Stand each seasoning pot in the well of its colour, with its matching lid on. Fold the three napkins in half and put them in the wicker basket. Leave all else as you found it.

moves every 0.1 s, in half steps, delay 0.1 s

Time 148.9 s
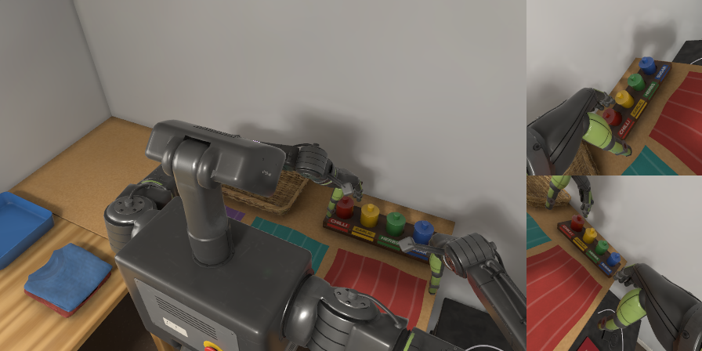C541 R581695390497600501529500596084t515498625i521597626m504598625r488597622l472598606e587642291 L540700446502600499420501440087t515503625i521403626m504400626r488401622l472401605e448657462

R470540491502504504500t500504500i500497500m500495500r500496500l500496502 L480522429497484499500t500499499i500503499m500504500r500503500
R474542493t500505500i500496500m500495500r500496500l500496502 L480522429497484499500i500504500r499505500l500502501
R477544494500502500500t500505500i500497500m500495500r500496500l500496501 L480522429497484499500i500505500l500503501
R479546495t500501500i500501500m500499500r500495500 L479524430498484501500t499496500i500506500m500505500r500505500l501505502e538522478
R483548498t500507500i500497500m500498500 L480528433500484500500t499495500i500505500m500505500r500504500l500502501e541522474
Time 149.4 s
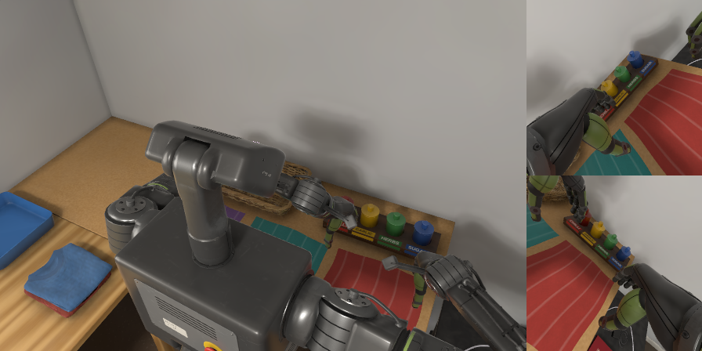C541 R575706388496600502532500595073t515503624i521591626m504592625r488592622l472593608e587643291 L536705428503600497428500430080t516501624i521406625m504406625r488407622l472404607e455664458

R487548500500500500500t500502500i500499500 L483536439499486498500t500495500i500504500m500505500l500503501e537530471
R488548499t500509500i500494500m500497500 L489550449499490498500t500496500i500502500m500503500r500502500e526538473
R488546499t500499500i500499500l500499501 L492560464t500495500i500504500e515538476
R489542501t500498500 L497558477t500499500i500501500m500501500e507532483
R492534502l500501500 L500550487t500499500
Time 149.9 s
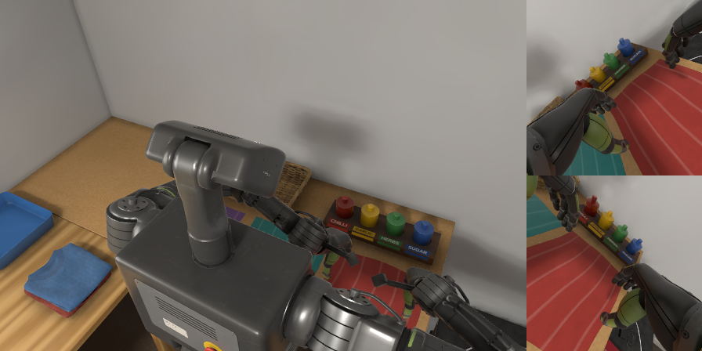C541 R571721387495600502532500595061t515510624i521586626m504588625r488588622l473590609e590647295 L532718412504600497438501422067t515495624i521413625m504412625r487412622l472410609e463672451

R494522501l500501500 L499536494
R497512499 L497520495i500499500
R497504499 L498506496
hold
hold
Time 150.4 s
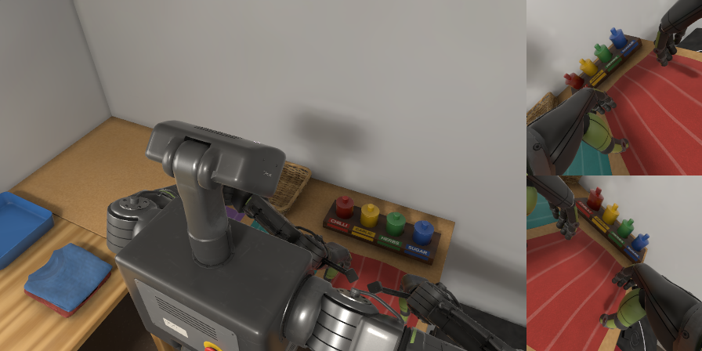C541 R570727388495600502532500595066t515507624i521587626m504587625r488588622l472590609e591651297 L533727409504600497437500422066t515494624i521413625m504412625r487412622l472410609e463677449

hold
hold
R496496500
R493496499
R495496498
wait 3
R498500501 L498502501
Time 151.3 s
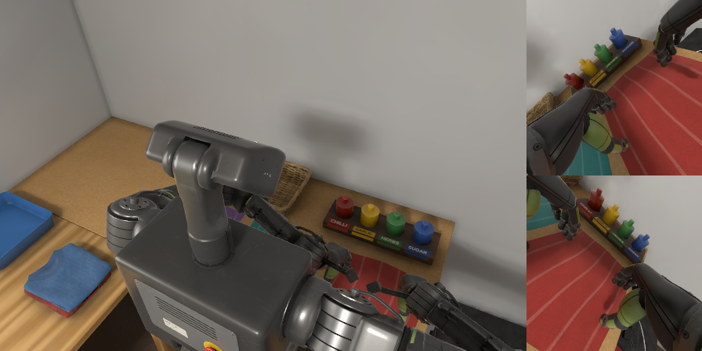C541 R570727388495600502532500595066t515507624i521587626m504587625r488588622l472590609e591651297 L533727409504600497437500422066t515494624i521413625m504412625r487412622l472410609e463677449

R500508504 L498510501
R500516504 L498518501
R499518503 L498520501
R498516501 L497518499
R497514499 L497514499500500500500
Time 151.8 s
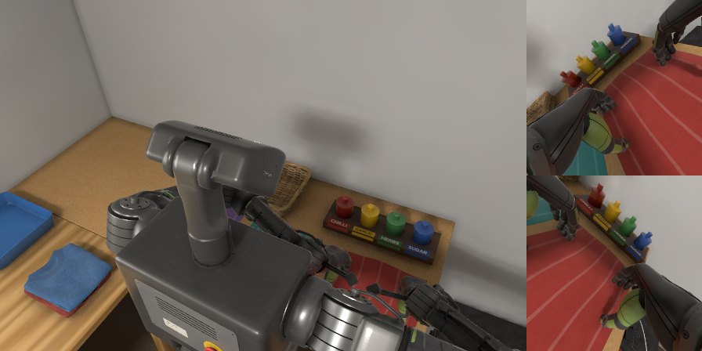C541 R570731388495600502532500595066t515507624i521587626m504587625r488588622l472590609e591652299 L533731410504600497437500422066t515494624i521413625m504412625r487412622l472410609e462679449

R496510497 L497510499
R497506499 L497508499
R497504499 L497508499
R498504501 L496506497
R497506499
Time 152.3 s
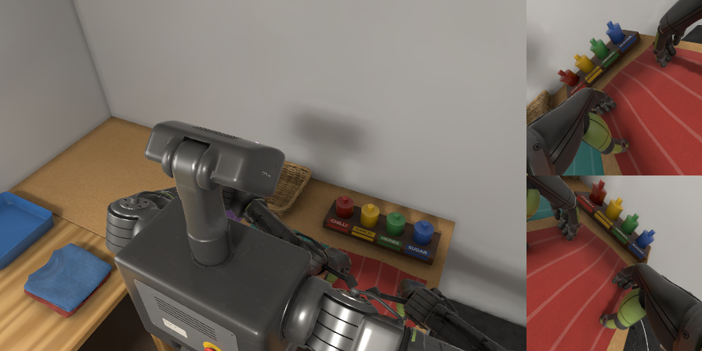C541 R570733388496600502532499595066t515506624i521587626m504587625r488588622l472590609e591654300 L533733410505600497437501422066t515494624i521413625m504413625r487412622l472410609e462680448

hold
R497504499 L497504499
Lt500501500
Rm500501501
Lm500499501
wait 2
R499502498t501504500i500499500m500499500r500494500l500494500 Lt500496500i500502500m500501501r500506500l500506500
R499504498t501511500i500495500m500497500 L495506498t501489500i500506500m500503500
Rt501518499i500492500m500495500 Lt501482499i500509500m500505500
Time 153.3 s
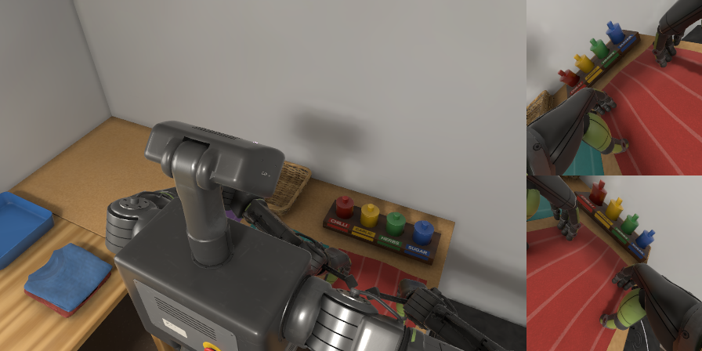C541 R570733388496600502532499595065t515507624i521587626m504587625r488585622l473586609e591654300 L533733410505600498437501422065t515493624i521414625m504413625r487415622l472414609e462680448

Rt501520499i500492500m500494500l500499500 Lt501481499i500509500m500506500r500503500l500502500
Rt502525497i500490499m500491499r500497500l500498500 L498504501t501478497i500509499m500509499r500504500l500503500
Rt501516497i500492499m500490499r500494500l500494500 Lt501487498m500510499r500506500l500506500
Rt500508498i500495499 L497506499t500495499m500509500
Rt499494501i500502500m500496500r500499500l500499500 Lt500506501i500498500m500505500r500501500l500501500
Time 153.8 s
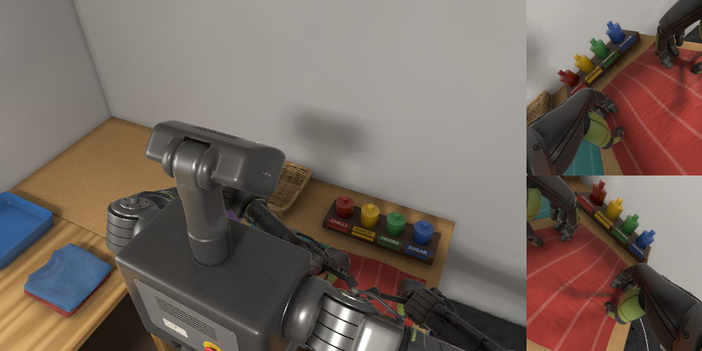C541 R570733389496600502532499595032t516531622i521573625m504582624r488578622l472580609e591654300 L533733410505600498437501422034t516471622i521426625m504417624r487422622l472420609e462680448

Rt499485503i500507501m500499501r500503500l500504500 Lt499513502i500494501m500502501r500497500l500496500
Rt499483503i500508501m500501501r500505500 Lt499515502i500493501m500501501r500495500l501496500
Rt499486502l500503500 Lt499512501l501496500
Rt499486501 Lt499512501l500498500
Rt499485500 Lt499512501i500499500m500502501
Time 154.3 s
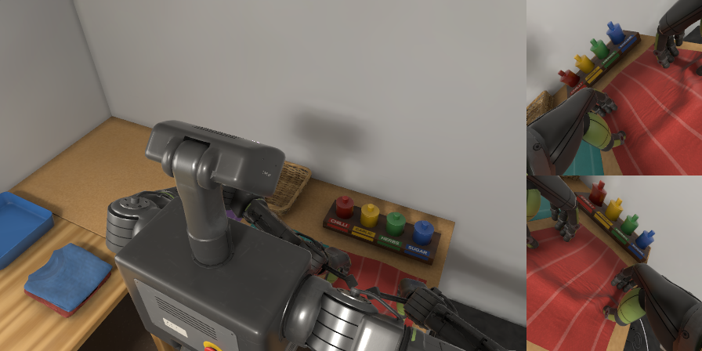C541 R570733389496600503532499595044t515522624i521581626m504581625r488581622l472583609e591654300 L533733410505600498438501422046t516480624i521420625m504417625r487419622l473418609e462680448

Rt500485500 Lt499512500m500503500
Rt500486500 Lt499512500
Rt500489500 L493506495m500503500
Rt500502500i500498500m500499500r500494500l500495500 Lt500498500i500501500m500501500r500505500l500505500
Rt500514499i500494499m500497500 Lt501488499i500506500m500503500
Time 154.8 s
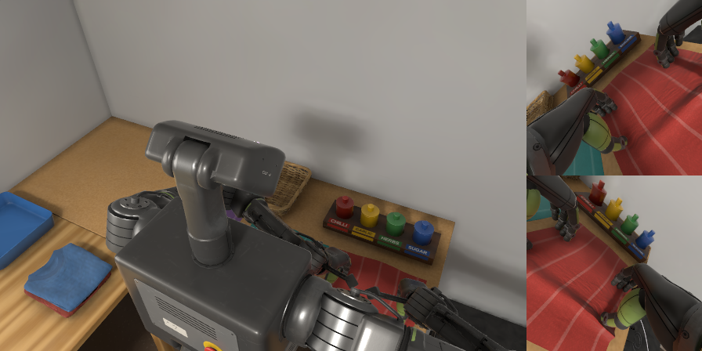C541 R570733389496600502532499595056t515510624i521581626m504582625r488582622l472583609e591654300 L533733410505600497438501422058t514491624i521419625m504417625r487418622l472417609e462680448

Rt501525496i500489498m500494499 Lt502475497i500511499m500506499
Rt502530494i500487498m500492499 Lt503465492i500516497m500510498
Rt502525494i500488498m500489498r500497500l500496500 Lt502471492i500515497m500513498r500504500l500504500
Rt499486503i500506502m500496501r500502500l500501500 Lt499514503i500493501m500505501r500499500l500499500
Ri500510502 Lm500502502
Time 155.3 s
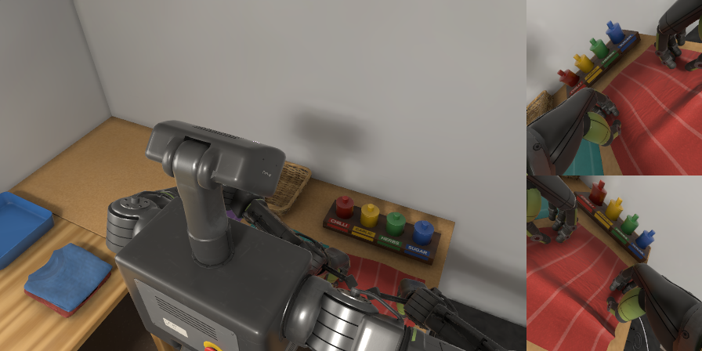C541 R570733389496600502532499595016t517540619i521566623m504577624r488575622l472577609e591654300 L533733410505600498437501422011t517456618i521437623m504423624r487425622l472423609e462680448

R497496499500500500500 L497498499500500500500m500501502
R497498499t499489501 Lt499511501r500499500
Rt500493501 Lt499508500
Lt500507500
Rt500495500m500501500 Lt500506500
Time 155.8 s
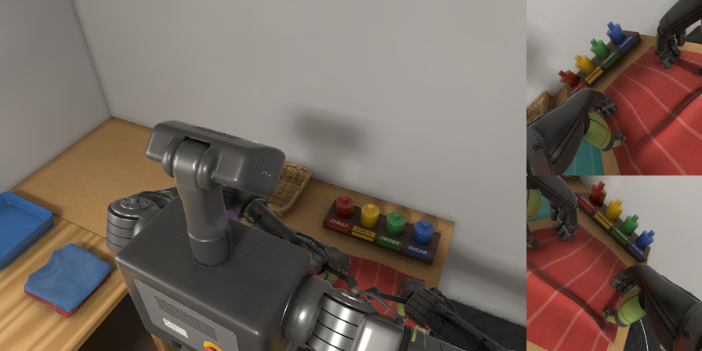C541 R570733389496600503532499595043t515518624i521577625m504576625r488578622l472579609e591654300 L533733410505600498437501422043t515482624i521423625m504424625r487422622l472421609e462680448

Rt500511500i500488500m500488500r500488500l500488500 L496500497t500489500i500512500m500512500r500512500l500513500
Rt500512500 L496498497
R497496499t501515498i500494499m500496499r500494500l501495500 L495496496t501487498i500505499m500504499r500506500l501506500
R498494496t503529491i500486496m500490497r500495500l501495500 L495490496t500505500i500493500m500493499r500493500l501492500
R498490496t502521492i500491496m500495497r500498500l500498500 L494488494t500514500i500486500m500485500r500486500l500486500
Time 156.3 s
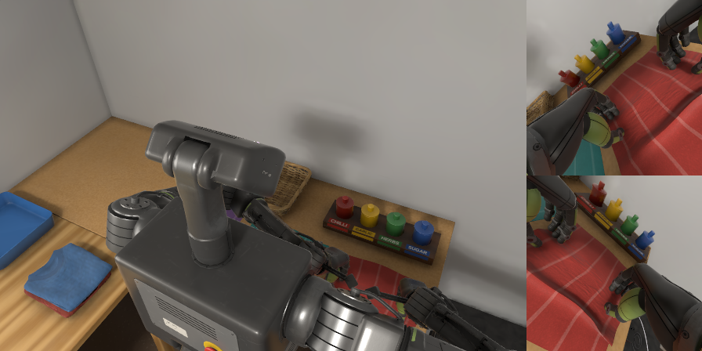C541 R570733389496600502532499595022t515531624i521567625m504569625r488568622l472570609e591654300 L533732410505600498437501422025t515472623i521432625m504432625r487432622l472431609e462680448

R497488499t500502499i500500499m500500499r500502500l500502500 L492490489l500490500
R496488497502500499500t498474505i500517502m500513501r500511500l500512500 L491494487502500499500t500511500i500491500m500492500r500491500l500491500
R494490494t498463506i500524503m500518502r500517500l499518500 L491494487t500507500i500494500m500495500r500494500l501496500
R494494494502500499500t499477504i500513502m500510502r500509499l500509500 L492496489t500506500i500495500m500495500r500495500l501497500
Rt500482501i500512501m500511501r500511499l501508500 L494498492l501499500
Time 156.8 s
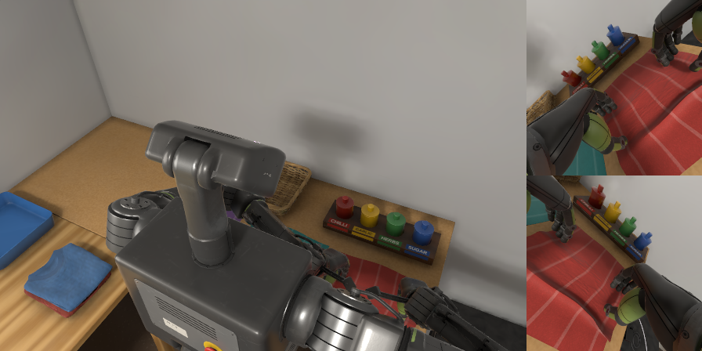C541 R570730388496600503532498595034t515525623i521574625m504575625r488576622l472578610e591652298 L532730408505600498437502422057t515489624i521417625m504417625r487417622l472415609e463680447

R496498497t500492500i500506500m500507500 Lt500502500l500499500
Rr500506500 L497498499l500498500
Rl500503499
Ll500498500
hold
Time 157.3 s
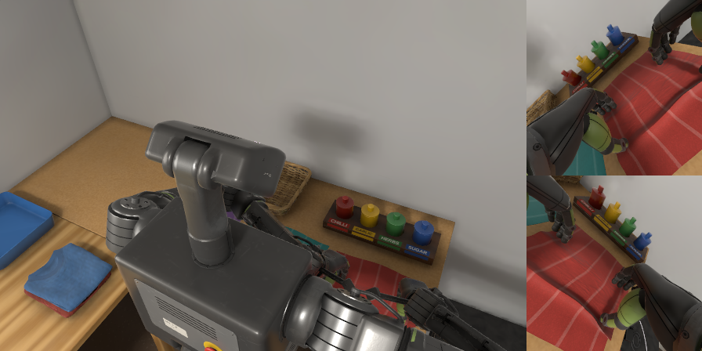C541 R570730388496600504532498595062t515508624i521586625m504586625r488586621l473587609e591652298 L531730406505600498437502422063t515493624i521415625m504414625r487414622l473413609e463681447

hold
R497500499 L497502499
R497508499 L497508499
R497512499 L497512499
R498512501 L498512501
R498510501 L498510501
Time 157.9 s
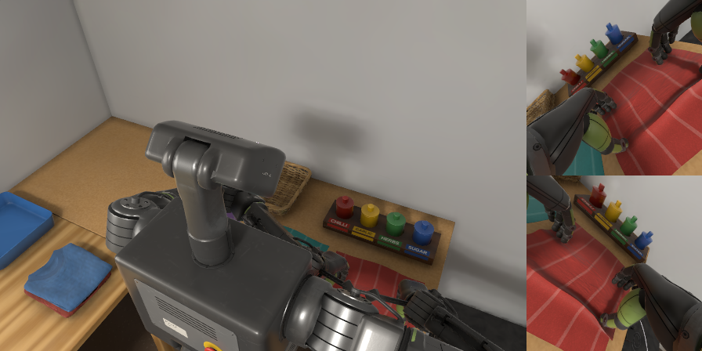C541 R570732387496600504532498595063t515508624i521586625m504586625r488586621l472589609e591653298 L531732406505600498437502422063t515493624i521415625m504414625r487414622l473412609e463681447

R497508499 L497510499
hold
Lt501499501
R500506500502502499500 L497508499t501499501
Rt502500501 L497506499t501498501
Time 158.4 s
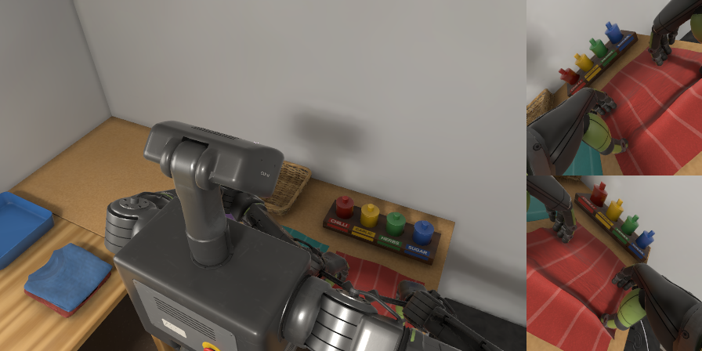C541 R569733388496600503532498595063t514508624i521586625m504586625r488586621l472589609e591653299 L531733406505600498438502422064t514493624i521415625m504414625r487414622l473412609e463682446

R499504498
hold
hold
Rt502500500 Lt502498500
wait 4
Rt501503500i500498500m500499500r500494500l500494500
R496504497t501509500i500495500m500497500
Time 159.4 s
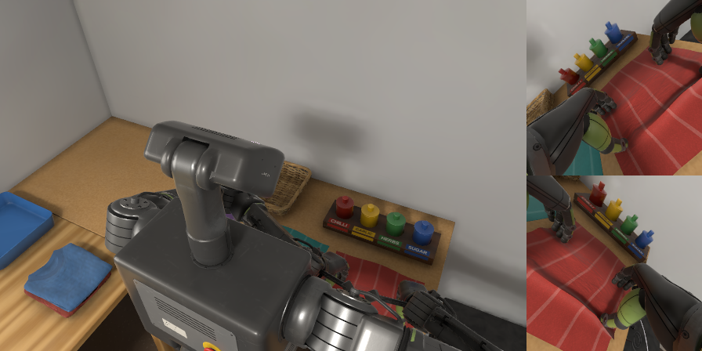C541 R570733387496600503532498595062t515508624i521586625m504586625r488586621l472589609e591653299 L531733406505600498437501422063t514493624i521415625m504414625r487414622l473412609e463682447

R495504496t501504500i500498500m500499500l500495500
R495504496t502517499i500492500m500495500r500497500l500497500 L498506501500500500500
R496506497t501502500i500499500m500499500r500497500l500497500 Lt503498500
R496504497t502513499i500493499m500496499r500497500l500497500 Lm500501500
R499504498t502499500i500499500m500496500r500499500l500499500
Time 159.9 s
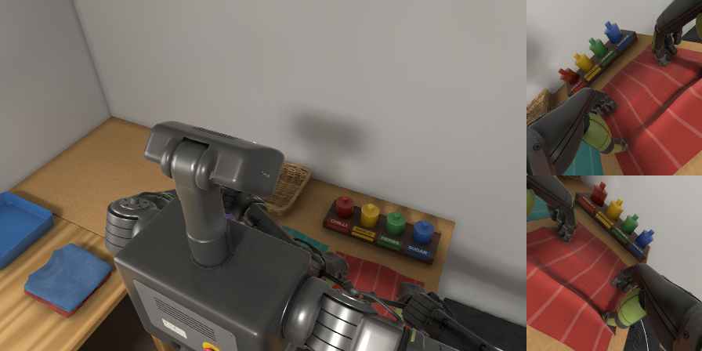C541 R569733386496600503532498595052t514514624i521579625m504582625r488579621l472580609e591653298 L531733406505600498437501422063t515493624i521415625m504414625r487414622l473412609e463682447

R498504496t502508500i500495500m500497500r500496500l500497500
R497504499t501499501i500501501m500497501r500501500l500501500 L497506499
R497504499500500500500t502509500i500496500m500499500r500496500l500496500 Lt503497500
R498506501498500501500t502500500i500502500r500502500l500502500
L497508499
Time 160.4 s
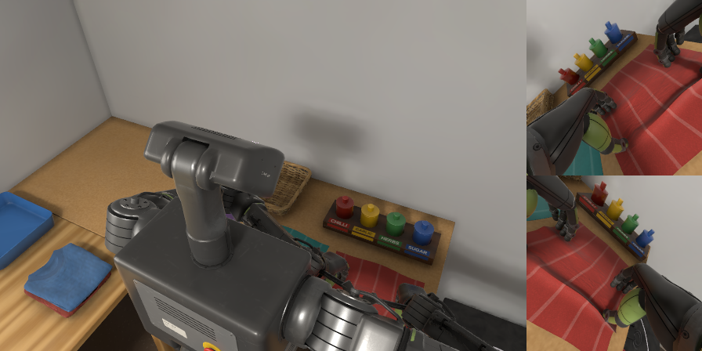C541 R569733385496600503532499595045t513517624i521575626m504578625r488576622l472578609e591652298 L531733406505600498437501422063t515493624i521415625m504414625r487414622l473412609e463682447

R499504503 Lt501494500i500502500r500506500l500506500
Lt501488500i500506500m500503500
Rt503499501 L498506501t501482499i500509500m500505500
hold
R498506501t502503500i500498500r500494500l500494500 Lt502477497i500509499m500508499r500502500l500502500
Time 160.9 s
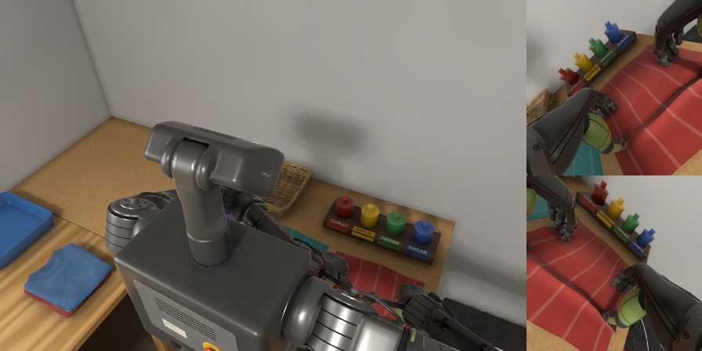C541 R569733386496600502532499595046t513516624i521578625m504578625r488578621l472580609e591652298 L531733406505600498437501422058t514490624i521420625m504414625r487420622l473418609e463682447

Rt502509499i500495499m500498500 Lt501484498m500508499r500505500l500505500
R498506501t502515498i500492499m500496500 Lt501491499m500508500r500506500l500506500
L497506499t500500501m500507500r500507500l500507500
R498504501r500498500l500498500 L495506498t500504501r500506500l500505500
Rt501504500i500498500m500495500r500496500l500496500 L494508497t500504501m500506500l500504500
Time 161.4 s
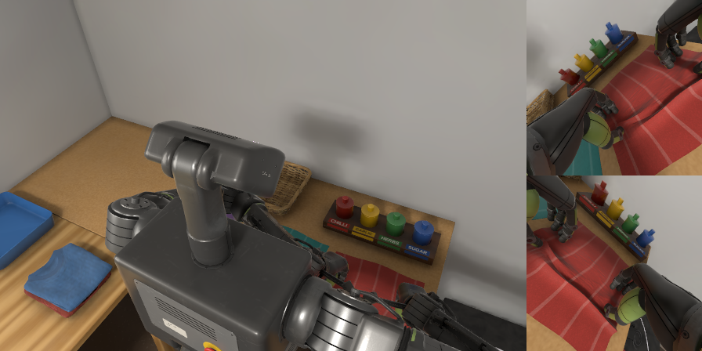C541 R569733386496600503532499595030t515528623i521570624m504576625r488572622l472574609e591653298 L532733407505600499438502422032t516472623i521428624m504420625r487427622l473425609e463682447

R498504496t500499500i500499500m500496500r500497500l500497500 Lt499505501i500499500l500501500
Rt500495501i500502500m500497500r500501500l500501500 Lt499509502i500496501m500502501r500496500l500496500
R498506496t500491502i500504501m500499501r500505500l500504500 Lt499513502i500493501m500500501r500492500l500492500
Rt500491502i500505501l500505500 Lt499514502i500493501m500499501r500491500l500491500
Rt499489502 L493508495t499516501m500499500
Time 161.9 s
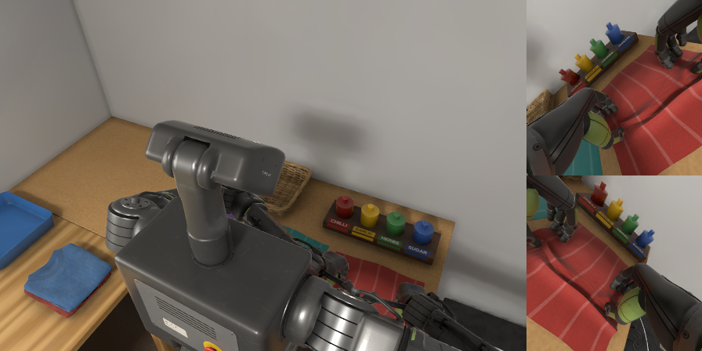C541 R569733386496600504532498595030t515528623i521572625m504574625r488573622l472574609e591653298 L532733407506600499438503422036t516473623i521424625m504421625r487424622l473422609e463682447

Rt499488501 Lt499518501
Rt499487501r500501500 Lt499519501m500499500
Rt499486501 Lt499519501m499499501
Rt499487501 L493506495t499519501m499498501
Rt499487501m500501500 Lt499519501
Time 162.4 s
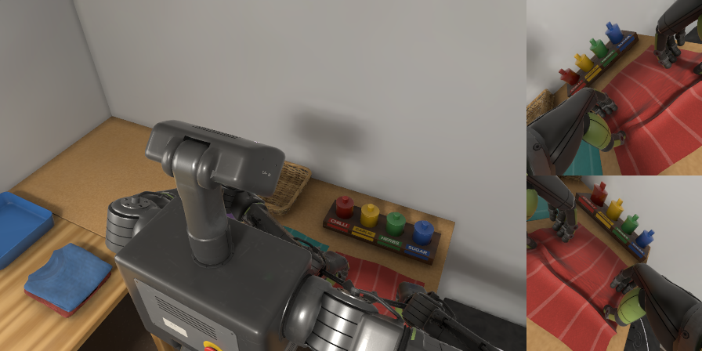C541 R569733387496600503532498595035t515523623i521574625m504574625r488575622l472576609e591653298 L532733407505600498438502422044t516480624i521421626m504421625r487420622l473418609e463682447

Rt500499501i500498500m500499500r500494500l500494500 L494508497t499514500i500502500m500501500r500501500l500502500
Rt500507499i500495499m500497499 Lt499500500r500506500l500506500
Rt501514497i500491498m500495499 Lt500490499i500505499m500503499
Rt501516497i500492498 Lt501482498i500508499m500504499
R497504499t501512498r500498500l501499500 Lt501481497m500506499
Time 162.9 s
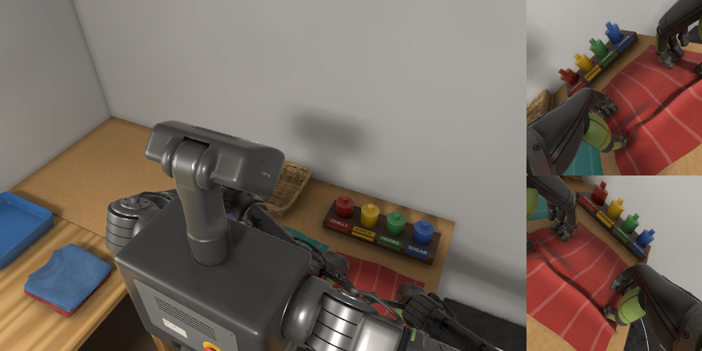C541 R569733386496600503532499595027t515528622i521568624m504573625r488569622l472571609e591653298 L531733407505600498437501422047t515484624i521424625m504421625r487425622l473423609e462682447

Rt500503500i500499500m500495500r500497500l501498500 Lt501486498r500502500l500502500
Rt500496501i500501501r500496500l500497500 Lt501491499m500504500r500504500l500504500
Rt499494502i500502501l500497500 Lt500500501m500503501r500505500l500506500
Rt499494502i500502501r500498500 Lt500503501r500504500
Rt500495502m500498501l500498500 Lr500503500l500503500
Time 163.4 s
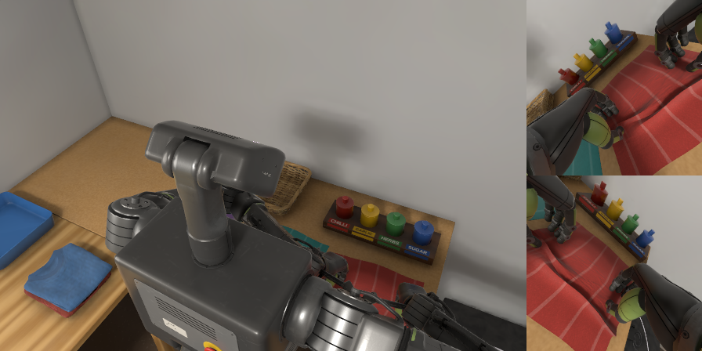C541 R569733386496600503532498595021t516532622i521566624m504571624r488565622l472568609e591653298 L531733407505600498437502422028t516471623i521430625m504427624r487430622l472428609e462682447

R498504496t500495502r500499500 Lt499504501m500502501r500503500l500502500
R500504500t500495501r500499500
R501504502m500498500r500498500l500499500 Lt499504501
R503504505m500498500l500499500 Li500499501l500501500
R505504509
R506504511 Lt499504501
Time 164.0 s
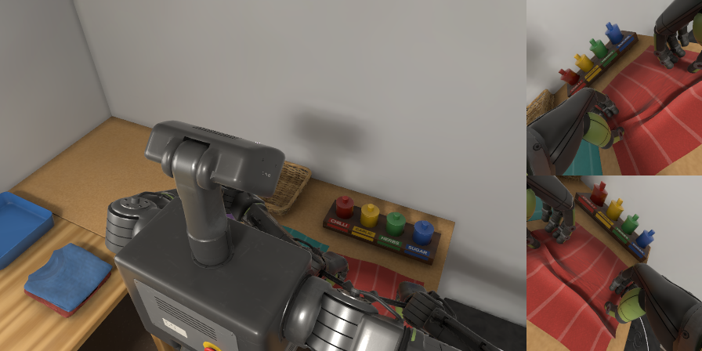C541 R569733387496600503532498595023t516529623i521567625m504568625r488563621l472566609e591653299 L532733407505600499437502422029t516472623i521430625m504428625r487434622l472431609e463682447

R507502512 Ll500501500
R509502513 Lm500502500r500501500
R509502513 Li500501500
R508502514
R507502512
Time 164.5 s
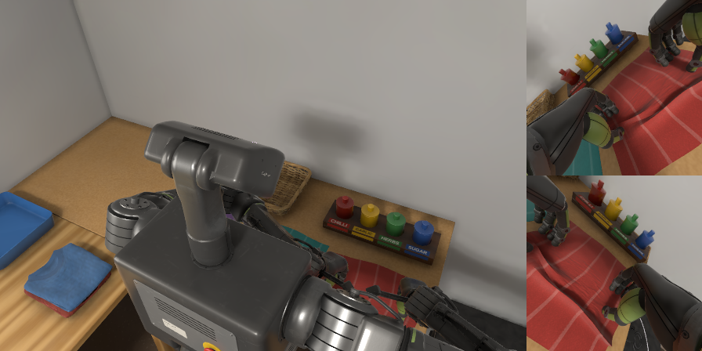C541 R571733390495600502532500595032t517520625i521567625m504567625r488563621l472565609e592655300 L532733407505600499437503422029t516472623i521429626m504427625r487434622l472432609e463682447

R507502512
hold
R504500507
hold
Rt499500500i500505501m500505501r500510500l500510500
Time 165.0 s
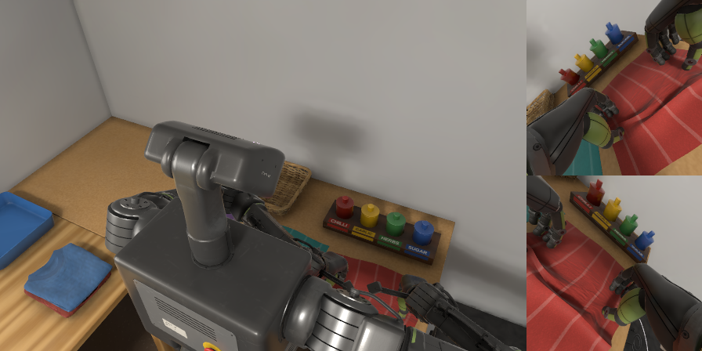C541 R572733392495600502532500595030t516522625i521567625m504567625r488563621l472565609e592656302 L532733407505600499438502422028t516472623i521430626m504428625r487435622l472432609e463682447

Rt498499500
R497498499500500500500m500504500 L498498501500500500500
hold
Rm500502500 Lt499502501l500501500
Lr500501500
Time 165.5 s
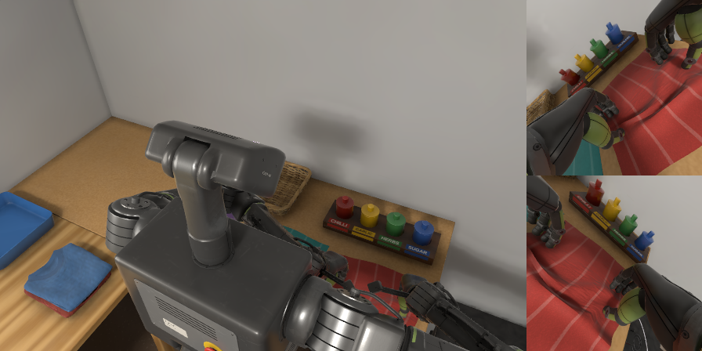C541 R572733392495600502532499595035t515521625i521572626m504572625r488572622l472575609e592656302 L532733407505600499438502422030t515475624i521430626m504429625r487435622l472432609e463682447

Lm500501500
Rt499499500i500501500r500501500 Li500501500l500501500
R498496501 Lt499500500r500501500
R498494501t499498500i500501500m500501500r500501500l500501500 L497498499m500501500
R497490499t500499500r500501500 L497496499i500501500l500501500
R497488499t501495500i500505500m500505500r500505500l500505500 L497492499t500501500
R496486497t501496500 L498490501t500503500i500498500m500498500r500495500l500496500
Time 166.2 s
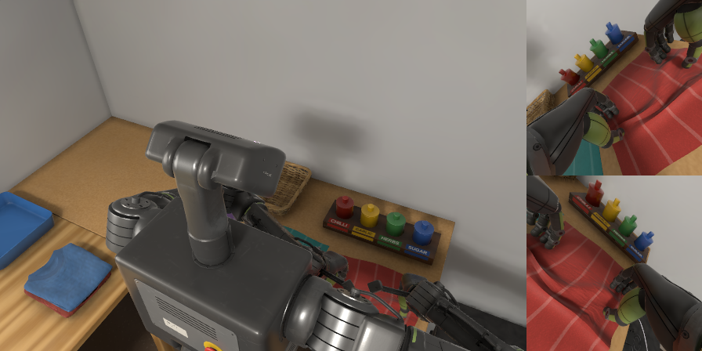C541 R572732392495600502532499595038t514520624i521573626m504573625r488574622l472576609e592655301 L532732407505600498438502422028t515474624i521431626m504431625r488436622l472434609e463682447

R494486494t501493500i500507500m500507500r500507500l501507500 L499492503t500507500i500494500m500495500r500490500l500490500
R493490488t500492500i500508500m500508500r500508500l501505500 L501494506t500511500i500489500m500490500r500489500l500486500
R493494488m500506500l500506500 L501494506498500501500t500507500i500494500m500494500r500490500l501490500
R492496489t500491500i500509500m500509500r500509500l500508500 L501496506t500507500i500494500m500493500r500491500l501492500
R493496490t500494500m500506500r500506500 L500496504i500497500l501495500
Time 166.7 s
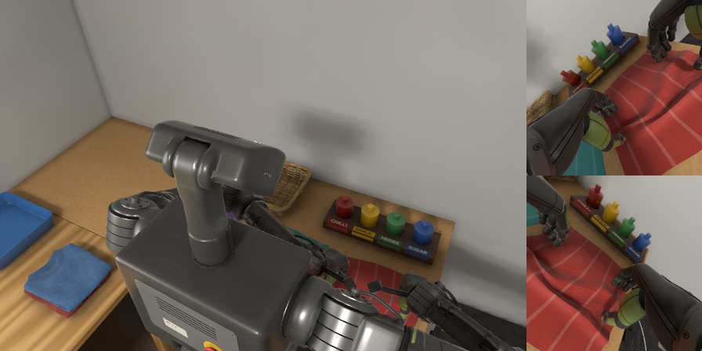C541 R571730390495600502532499595057t515511625i521583626m504583625r488584622l473584609e591653300 L532731408505600498438501422046t515483624i521422626m504423625r487425622l472421610e462681447

R494496492t500494500i500506500m500506500r500506500l500505499 L499498503
R495496496l500503499 L498498501
L498498501
hold
hold
hold
